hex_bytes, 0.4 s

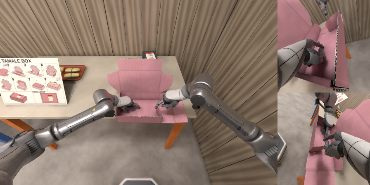R 167 568 376, 5 100 -2, -92 6 38, 0, tips 27 85 102, 31 120 131, 5 43 70, -11 40 63. L -64 674 429, 8 100 4, -87 9 -49, 0, tips 27 -85 102, 32 -121 130, 5 -44 71, -11 -41 63. Base. Head 0 49. Camera 1458, 0 75 66, 100 0 0

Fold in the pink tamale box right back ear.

4985507F27347F67CFFFF8008008008008008008008008008008008008047FC7FF800800800FFF8008008007FF80D808800800800800800800800800800800800
